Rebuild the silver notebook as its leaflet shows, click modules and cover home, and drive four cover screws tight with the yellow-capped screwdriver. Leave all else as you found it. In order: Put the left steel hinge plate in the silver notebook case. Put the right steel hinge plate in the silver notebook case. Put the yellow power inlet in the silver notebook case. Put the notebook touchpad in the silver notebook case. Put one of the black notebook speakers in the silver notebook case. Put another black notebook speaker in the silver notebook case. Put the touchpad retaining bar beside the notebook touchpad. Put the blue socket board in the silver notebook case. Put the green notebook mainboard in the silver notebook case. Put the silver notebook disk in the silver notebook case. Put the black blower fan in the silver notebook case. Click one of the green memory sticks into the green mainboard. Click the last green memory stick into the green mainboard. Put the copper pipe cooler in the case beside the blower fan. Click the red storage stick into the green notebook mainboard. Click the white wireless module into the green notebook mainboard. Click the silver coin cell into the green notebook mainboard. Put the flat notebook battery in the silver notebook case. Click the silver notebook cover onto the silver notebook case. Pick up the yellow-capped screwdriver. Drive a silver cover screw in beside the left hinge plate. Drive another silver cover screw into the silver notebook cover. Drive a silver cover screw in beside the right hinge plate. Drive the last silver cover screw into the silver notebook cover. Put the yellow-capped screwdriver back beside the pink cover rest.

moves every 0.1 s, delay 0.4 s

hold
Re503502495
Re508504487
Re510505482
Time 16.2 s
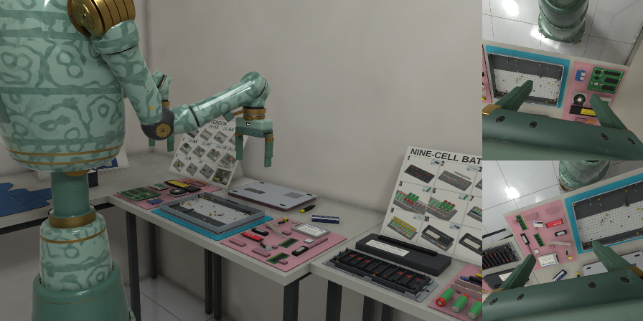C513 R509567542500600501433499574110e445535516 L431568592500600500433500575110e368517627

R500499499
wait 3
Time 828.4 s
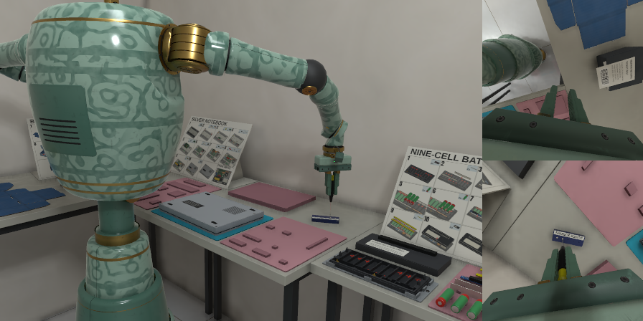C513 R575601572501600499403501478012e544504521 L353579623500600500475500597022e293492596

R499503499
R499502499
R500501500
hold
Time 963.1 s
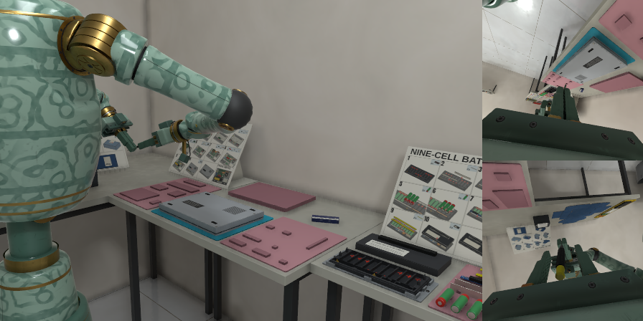C513 R423560570417537541456500410046e496520483 L412567576564571470543500590001e305532582

R502501499494500486500
R502500499493500485500
R502500499492500484500
R503500499492500483500
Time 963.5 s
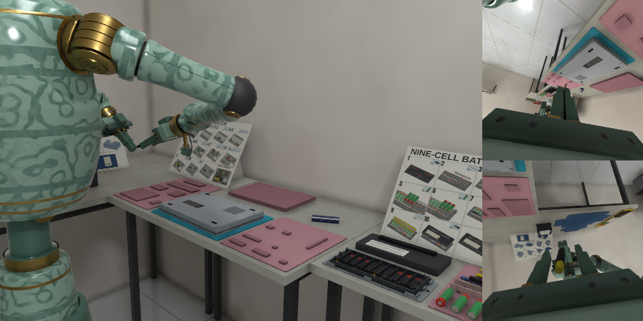C513 R424560570423551538456500410046e498512488 L412567576564571469543500590001e305532582

R503500498492500483500e495471524
R503499498491500482500
R503499499491500481500
R502499499491500481500
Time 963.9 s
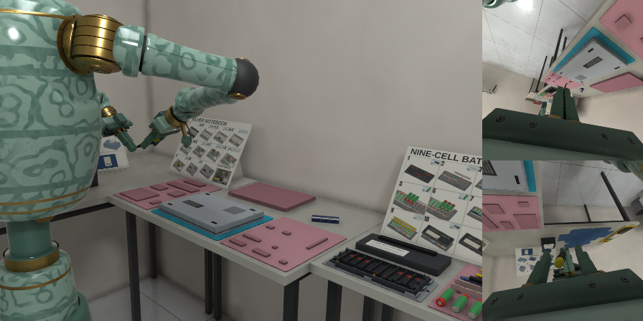C513 R425561570438573530456500410046e498501495 L412567576564571470543500590001e305532582

R502499498491500481500
R502498498491500480500
R502498499491500481500
R501498499491500481500
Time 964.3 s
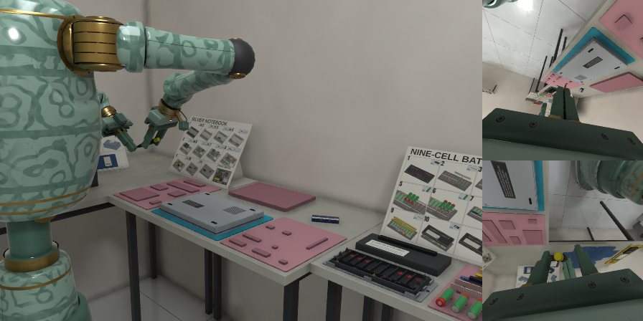C513 R426561569460590520456500410046e494489506 L412567576564571470543500590001e305532582

R501498499491500482500
R501498499492500483500
R501498499493500484500
R500497499493500484500
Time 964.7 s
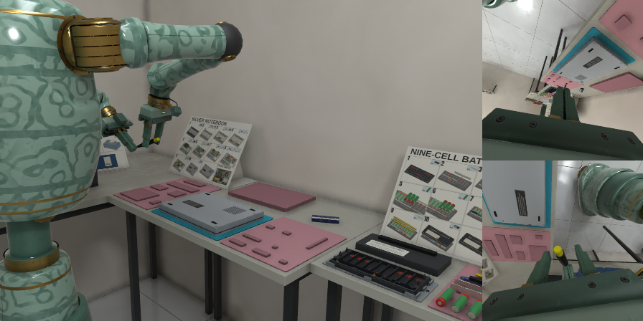C513 R427560568486599507457500410046e485479519 L412567576564571470543500590001e305532582

R500498499493500485500
R500498499494500487500
R500498499494500488500
R500498499495500489500
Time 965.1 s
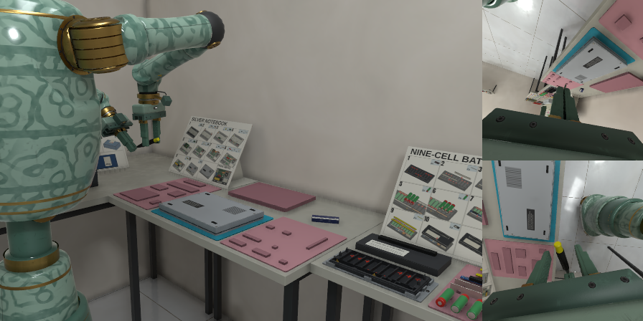C513 R428560568510599496457501410046e472472529 L412567576564571470543500590001e305532582

R500499499496500491500
R500499499498500495500
R500499500499500498500
hold
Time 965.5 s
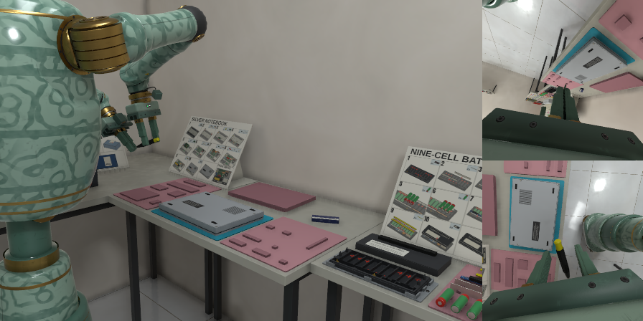C513 R428559568526596488457500410046e461470535 L412567576564571470543500590001e305532582

hold
hold
hold
hold
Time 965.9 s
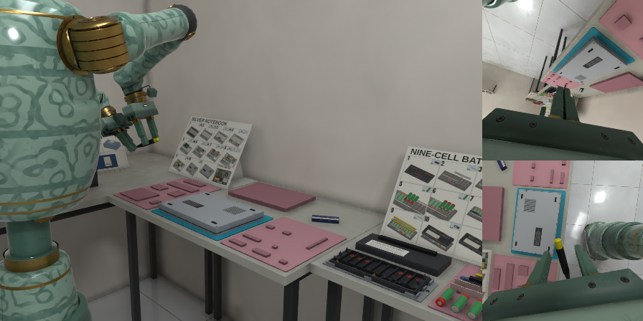C513 R428559568533593485457501410046e458469537 L412567576564571470543500590001e305532582

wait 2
R500500501500500500486
R500500503500500500474
R500500504
R501500504
hold
R500499500
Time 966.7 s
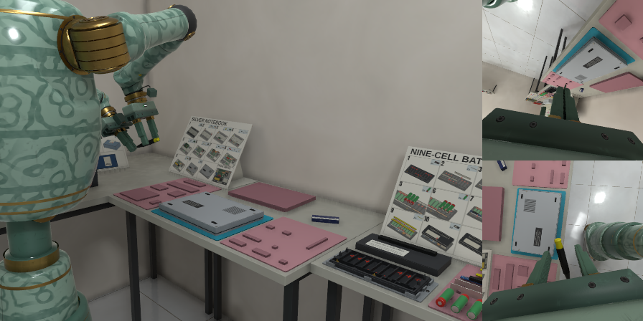C513 R428559568532593485457501410028e458470537 L412567576564571470543500590001e305532582

R500499500500500500480
hold
hold
hold
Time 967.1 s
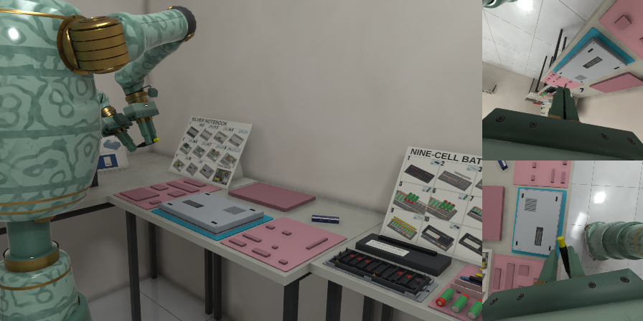C513 R428559570532593485457500410020e457470537 L412567576564571470543500590001e305532582

hold
hold
L499500498500501500521
hold
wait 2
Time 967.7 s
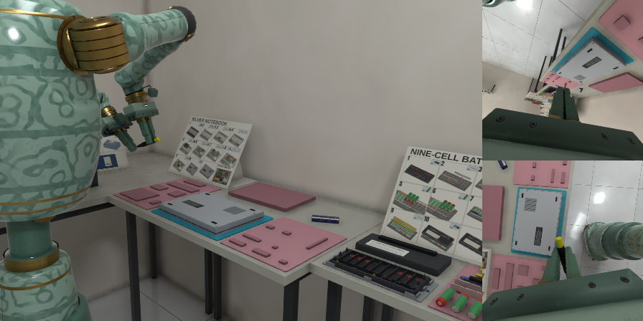C513 R428559570532593485457500410012e457470537 L412567577564571470542500591001e305532582

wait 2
L496495501
L490488504
L480483507
L470484508500499502500
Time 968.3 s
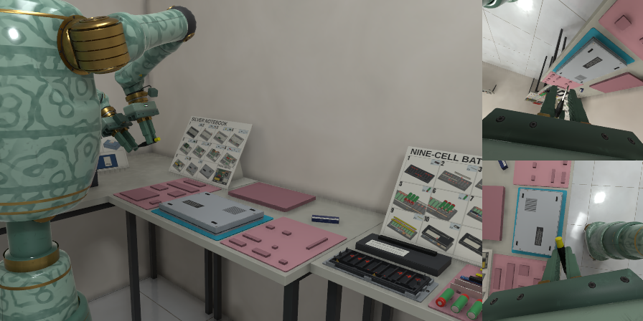C513 R428559570532593485457500410012e457470537 L412567576564571470543500590022e305532582

R504500498501500501500 L463491507500496505500
R512501497502500502500 L459500504501492509500
R523502495502500504500 L454508502501490512500
R535503493503500507500 L448512502501489514500
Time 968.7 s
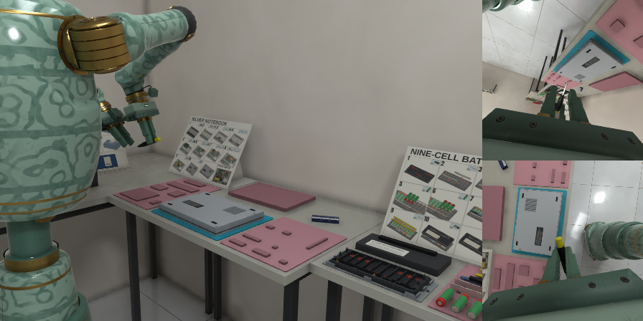C513 R428559570532593485457500410012e457470537 L404561579563572470542500591022e298528583

R543504492504500509500 L443514503501488515500
R546504492504500509500e546504465 L441514503501488515500
R546503492504500509500e542507463 L441513502500488515500
R546503492504500509500 L440513502501488516500
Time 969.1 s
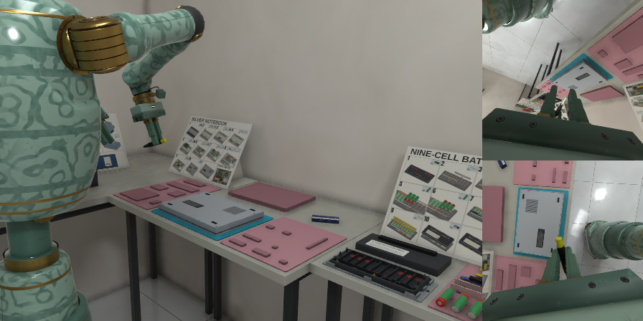C513 R437560568527596488457501410012e468471531 L384563581555581480529504596022e283521581

R546504491504500508500 L440513503501488516500
R545504491504500508500 L440514502501488515500
R539503493504500507500 L439513502501488515500
R528502495503500505500 L438512502501488515500
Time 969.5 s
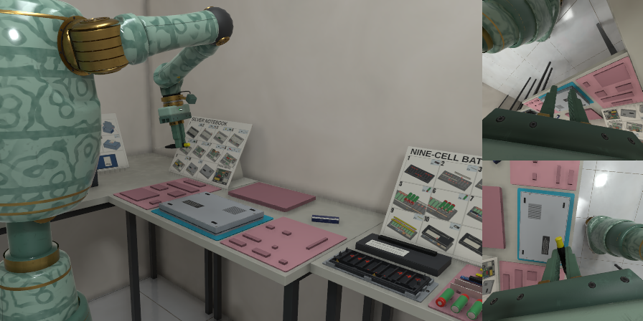C513 R457561565513599494457500410012e487474515 L360569583539591490511507599022e267511575

R515501497 L439512502501488515500
R506500499500500501500 L440512502501488515500
L449510502500490513500
L462507502500492510500
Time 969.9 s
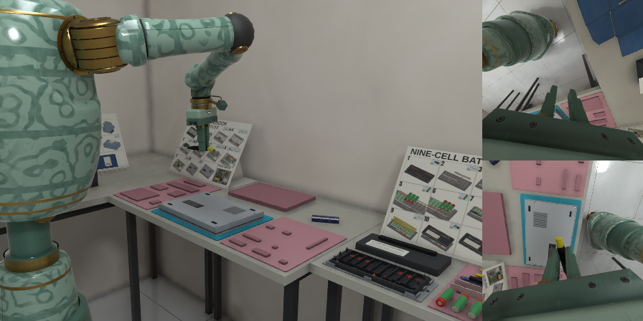C513 R474563562502600500457501410012e497479501 L331575584518598497490504599022e256501566

L476505500500495507500
L490502500
L498500500
hold
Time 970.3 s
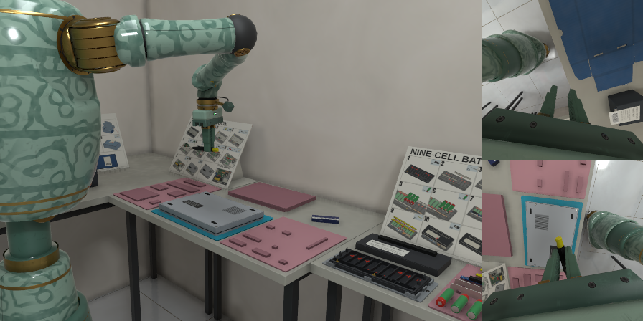C513 R474563562502600500457500410012e497480499 L314578585503600499477501597022e251494560

hold
hold
B503499500
B507498500
B511497500
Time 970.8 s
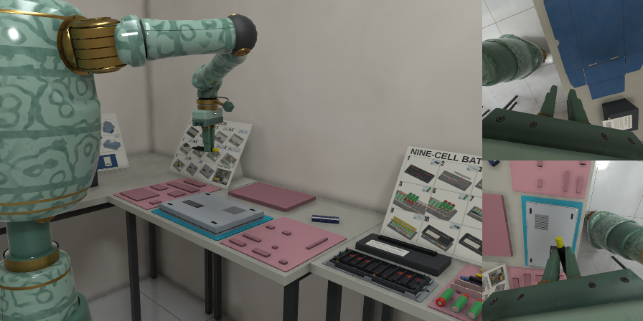C513 R474563562502600500457500410012e497480499 L311579585500600499475501597022e250493559

B515496500
B518495500
B521494500
B524493500
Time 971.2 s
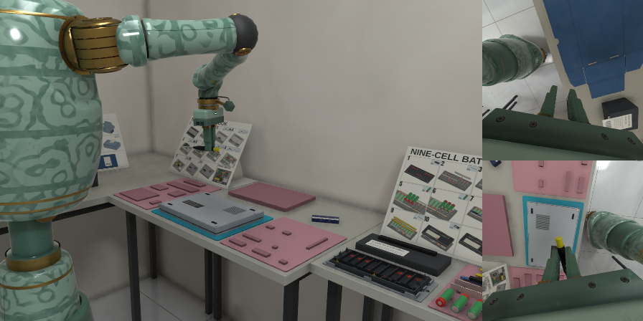C513 R476563564502600500457500410012e499480501 L313579588500600499475500597022e252493562

B527492500
B529492501
B531491501
B531491500
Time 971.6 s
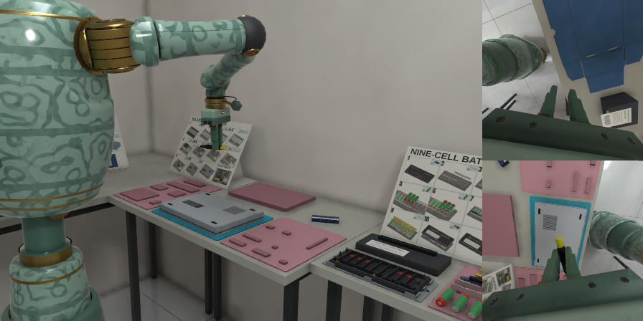C513 R482563570502600500457500410012e505480508 L319579594500600500475500597022e258493568

B532491500
B532491500
B532491500
B531491500
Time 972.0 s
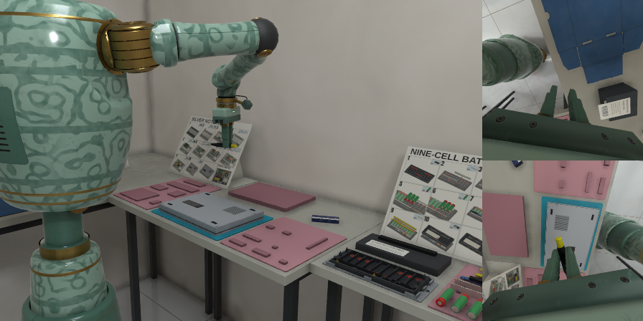C513 R491563581502600500457500410012e514480518 L327579604500600499475501597022e267493578

B530491501
B527492501
B525493500
B523494500
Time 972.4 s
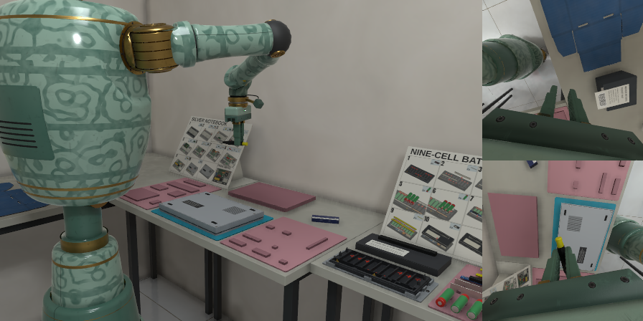C513 R500563591502600500457500410012e523480529 L337579614500600499475501597022e276493589

B520494500
B516495500
B513496500
B509498500
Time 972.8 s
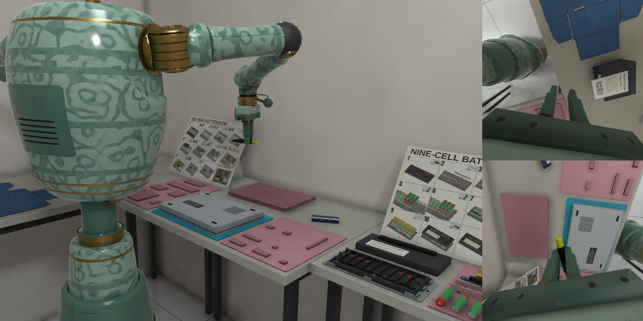C513 R508563601502600500457500410012e530480537 L344579623500600499475501597022e283493597

B505499500
hold
hold
hold
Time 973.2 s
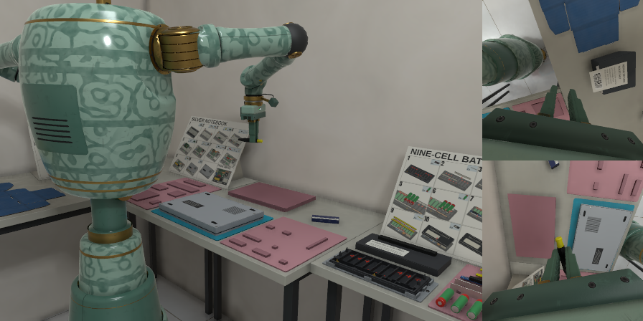C513 R511563604501600500457500410012e534480542 L348579627500600499475501597022e287493601

hold
hold
R500502500e501506499 L500502500
R500508499e503519497 L500508499e500508500
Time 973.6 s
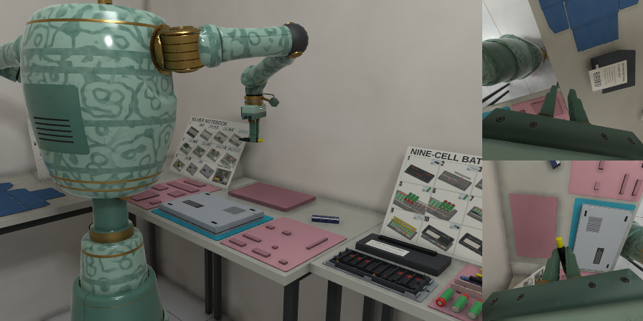C513 R511563604502600500457500410012e535480542 L348579627500600499475500597022e288493602

R500517499e505533496 L500516499e500516501
R500524500e506541496 L500523500e500522502
R501527500e505543497 L500526501e501524502
R500527500e504541498 L500527500e501524503
R500524500e504538498 L500524499e501521502
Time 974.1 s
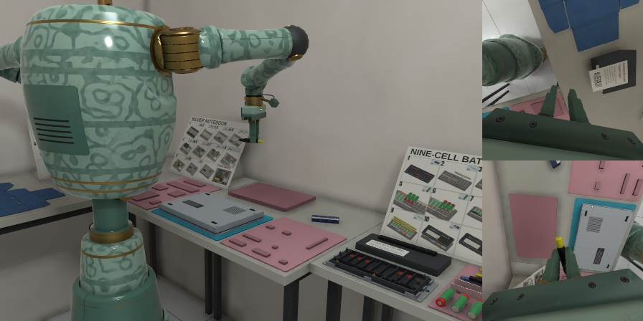C513 R511566604502600500457500410012e536487541 L348581627500600499475501597022e288497602

R500517500e504533498 L500517499e500516502
R500508499e503523497 L500509500
Re501511498 L500502500
hold
